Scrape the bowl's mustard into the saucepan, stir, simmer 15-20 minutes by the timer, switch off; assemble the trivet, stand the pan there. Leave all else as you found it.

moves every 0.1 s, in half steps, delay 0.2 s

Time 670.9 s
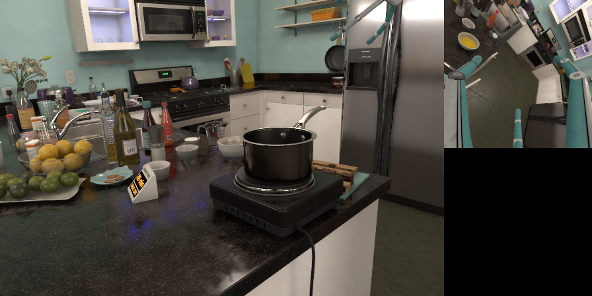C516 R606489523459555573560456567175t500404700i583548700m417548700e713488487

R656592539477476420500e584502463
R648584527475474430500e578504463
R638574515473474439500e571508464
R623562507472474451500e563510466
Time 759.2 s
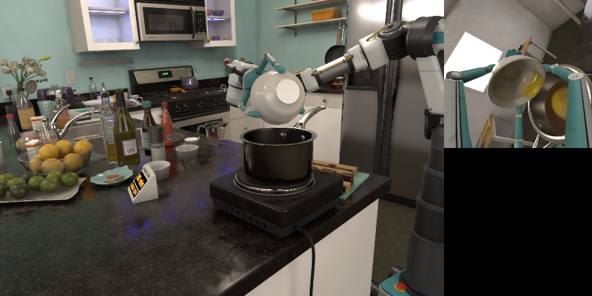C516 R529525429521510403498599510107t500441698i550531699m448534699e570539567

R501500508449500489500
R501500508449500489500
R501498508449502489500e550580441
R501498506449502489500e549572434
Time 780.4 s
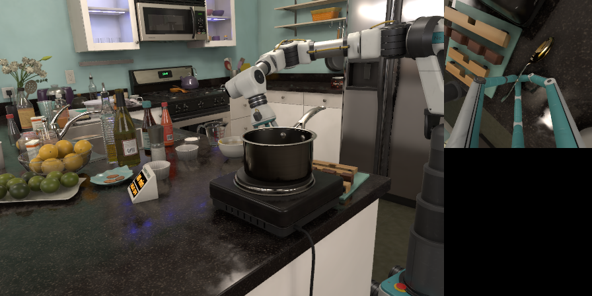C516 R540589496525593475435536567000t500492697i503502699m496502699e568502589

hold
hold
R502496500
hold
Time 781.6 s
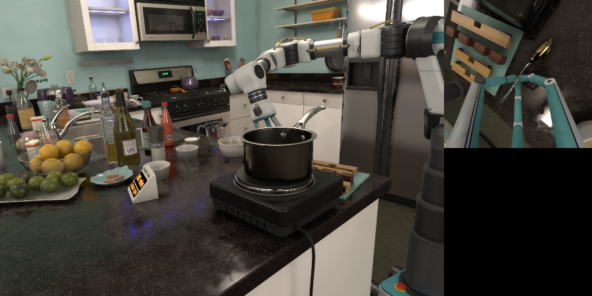C516 R540583496525593474435536567000t500492697i503502699m496502699e568500590

R497392510494510497500i478487488
R494414520491520493500m521488489
R489446531485530488500t500515495i478488489
R484470539479538484500
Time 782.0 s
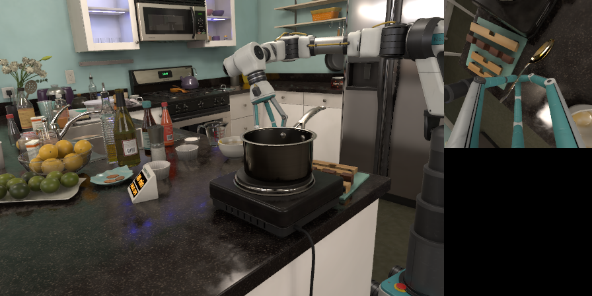C516 R539567497525593472437537568000t500492697i503502699m496502699e570495593

R482490544476544482500
R481496546474548481500
R481498548472552481500i479488489
R483498549472552481500t500514494
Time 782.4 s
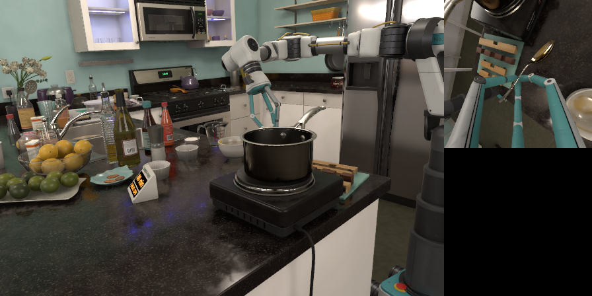C516 R536562502525586457456550574000t500492698i503502699m496502699e577498603

R481500548472552481500
R483500549474550481500
R483500547474550481500t500514495
R486500545474548481500
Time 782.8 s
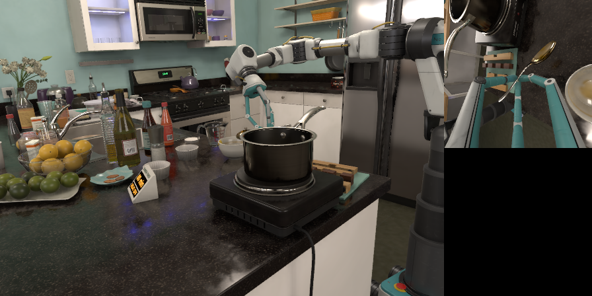C516 R532561509519576437484565574000t500492697i503502699m496502699e587500615

R486500545474550481500
R484500545474550481500
R486500545474550481500
R486500545474550481500m521489490
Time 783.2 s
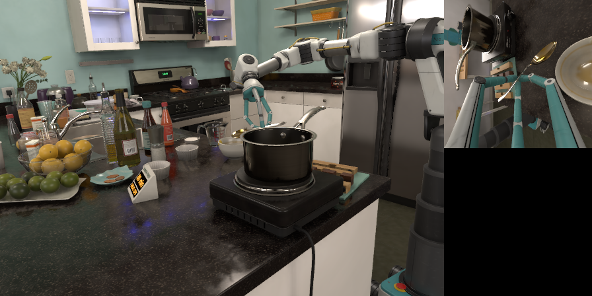C516 R529561515507564424511576564000t500492698i503502699m496502699e598500623

R486500543474550481500
R488500539476546484500
R491500531481538486500
R494498521485528490500
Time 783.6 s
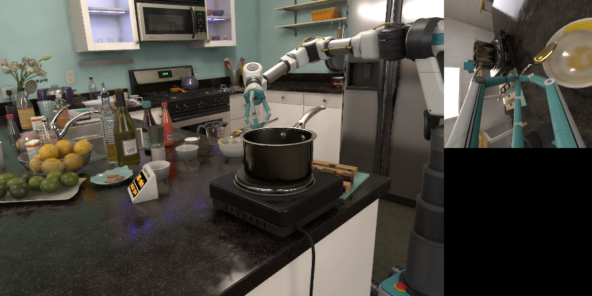C516 R525561522491552415535581546000t500492698i503502699m496502699e608499629

R497498512
R502498504496508498500
hold
hold
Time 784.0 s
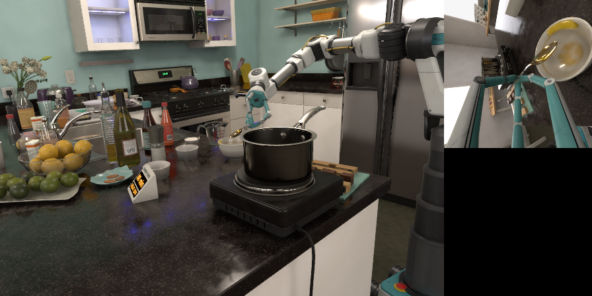C516 R522560526481546413546582533000t500492698i503502699m496502699e612498631

hold
hold
R496506498502500498500
R488518495504502496500
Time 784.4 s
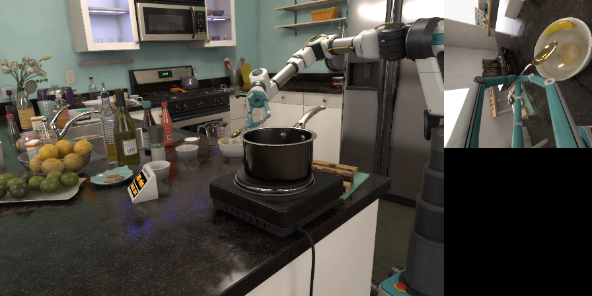C516 R522561526480546413546582533000t500492698i503502699m496502699e612498631

R479536490509504493500
R471548487511506491500
R469550489511506491500
R470544495
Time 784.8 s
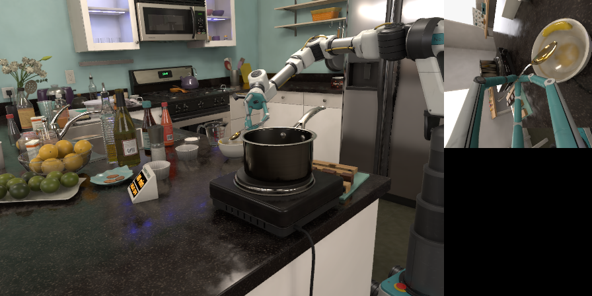C516 R520565525480549415549580535000t500492698i503502699m496502699e608499629

R480530502499502506500
R489516507494498516500
R501506510491494529500
R509500511490490539500
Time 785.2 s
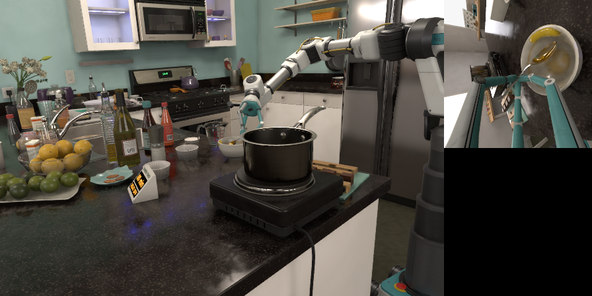C516 R515572525479551417551578536000t500492698i503502699m496502699e604501627

R513500509490490545500
R515498510489490545500
R513494507492492539500
R514486505495494532500
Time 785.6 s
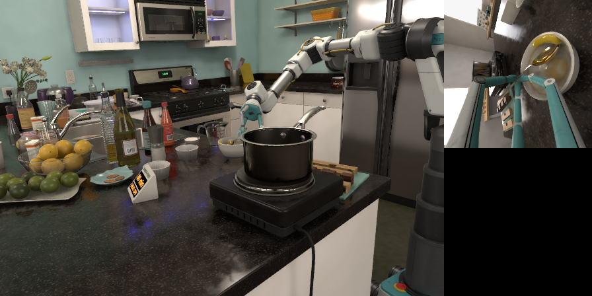C516 R516572526475542413532589533000t500492698i503502699m496502699e606500628

R518480502
R524478496
R529482493
R529488491
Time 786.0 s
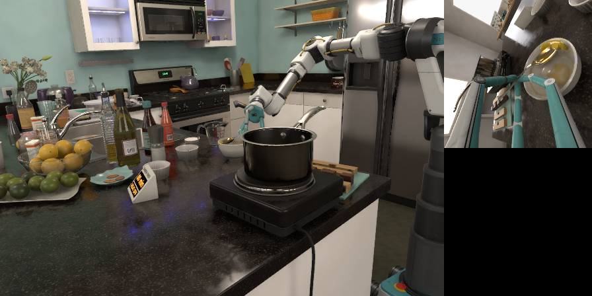C516 R517570527471534411516594531000t500492698i503502699m496502699e609499630

R521494494
hold
hold
hold
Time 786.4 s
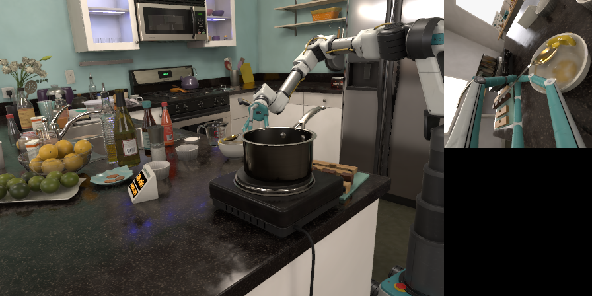C516 R521568526471534411515594531000t500492698i503502699m496502699e611499631

hold
hold
hold
hold
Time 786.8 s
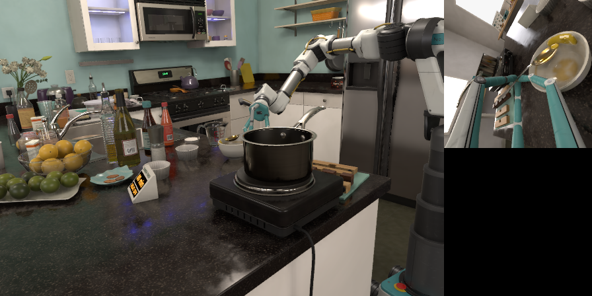C516 R521569526471534411515594531000t500492698i503502699m496502699e611499631

hold
hold
R500498498503492492500
R498500498506484482500
